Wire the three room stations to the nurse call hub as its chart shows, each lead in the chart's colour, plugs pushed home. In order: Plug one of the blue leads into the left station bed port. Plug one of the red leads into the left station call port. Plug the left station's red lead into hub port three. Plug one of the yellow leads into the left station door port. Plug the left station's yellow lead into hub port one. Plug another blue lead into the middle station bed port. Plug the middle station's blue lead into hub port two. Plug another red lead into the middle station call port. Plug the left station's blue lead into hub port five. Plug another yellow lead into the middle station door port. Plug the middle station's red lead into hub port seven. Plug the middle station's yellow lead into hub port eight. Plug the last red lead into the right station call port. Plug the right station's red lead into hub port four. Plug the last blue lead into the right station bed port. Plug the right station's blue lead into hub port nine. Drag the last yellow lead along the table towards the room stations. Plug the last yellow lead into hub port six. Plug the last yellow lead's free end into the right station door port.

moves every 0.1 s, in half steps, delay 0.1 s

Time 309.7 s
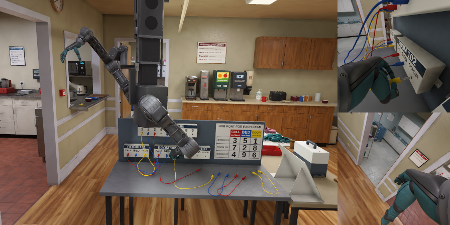C511 R337500689499600500407499464096t515488623i521606624m504606625r487607622e390509763 L521684713496587549600500507002t517466607i520442609m506455562r490457555e538623603

L500500510t503489494i501511494m500500501r500500501
L501500508
L501498506
L501496506
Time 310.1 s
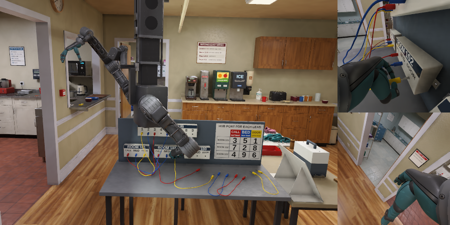C511 R337500689499600500407499464096t515488623i521606624m504606625r487607622e390509763 L521685715496587549600500507002t519466607i521442609m506455563r490457556e538623605

hold
hold
Lt501488493i500512492
Lt501487493i500513492
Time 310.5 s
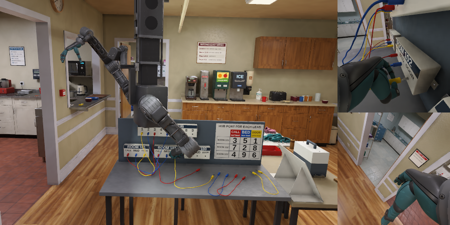C511 R337500689499600500407499464096t515488623i521606624m504606625r487607622e390509763 L521684715497587549600500507002t519466607i521442609m506455563r490457556e538623605

hold
Lt502486492
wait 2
L500500503
L499500507
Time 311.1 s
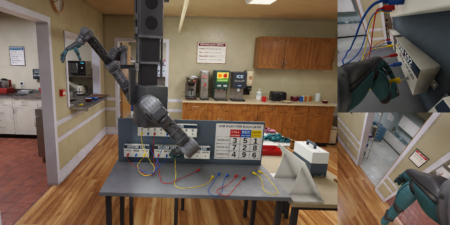C511 R337500689499600500407499464096t515488623i521606624m504606625r487607622e390509763 L521684715497587549600500507002t518466607i519442609m506455563r490457556e538623605

L501500511
L501500514
L500498516
L501498521t503484491i502516490
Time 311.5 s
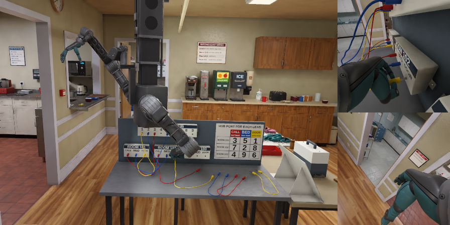C511 R337500689499600500407499464096t515488623i521606624m504606625r487607622e390509763 L521684717496587549600500507002t517465606i519442609m506455563r490457556e538623607

L501496524t504482490i503517489
L501496527t504480488i503519487
L501496530t505478486i504521485
L500498526i505522484
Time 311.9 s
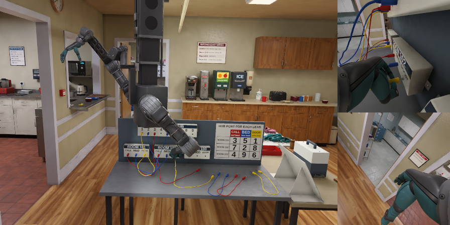C511 R337500689499600500407499464096t515488623i521606624m504606625r487607622e390509762 L521684719496587549600500507002t516465606i518441609m506455563r490457556e538623609

L501498527
L503498528t504478486
hold
L502498525
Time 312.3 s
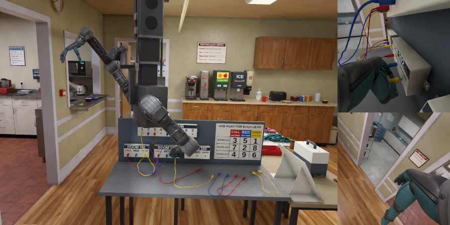C511 R337500689499600500407499464096t515488623i521606624m504606625r487607622e390509763 L522684720496587548600500507001t515465605i518441609m506455563r490457556e538623611

hold
hold
hold
hold
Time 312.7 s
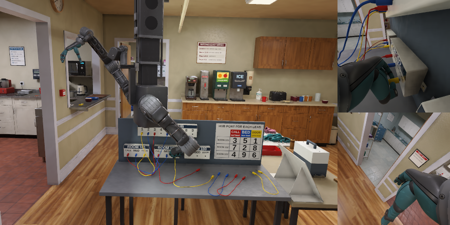C511 R337500689499600500407499464096t515488623i521606624m504606625r487607622e390509763 L522684722496587549600500507001t515465606i518441609m506455563r490457556e538623612

L502498517
L502498520
L501498524
L501498524
hold
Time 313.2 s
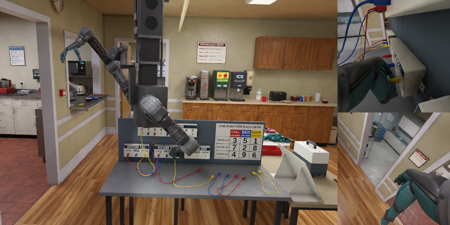C511 R337500689499600500407499464096t515488623i521606624m504606625r487607622e390509763 L522684723496587549600500507001t515464606i518441609m506455563r490457556e538623613

hold
hold
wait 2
L501500508t503489494i503513493
L500502500t501500500i500501500
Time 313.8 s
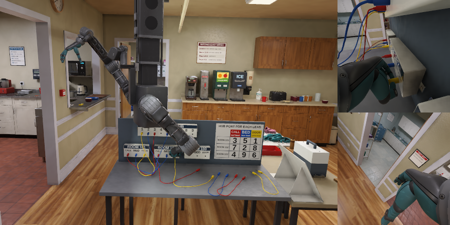C511 R337500689499600500407499464096t515488623i521606624m504606625r487607622e390509763 L522684723496587548600500507001t515464606i518441609m506455563r490457556e538623614

L500502497t499502500i499498500
Lt498504502i497496500
L501502498t499507501i498493499m500501503r500501502
Lt501508502i498493499m500501507r500501505
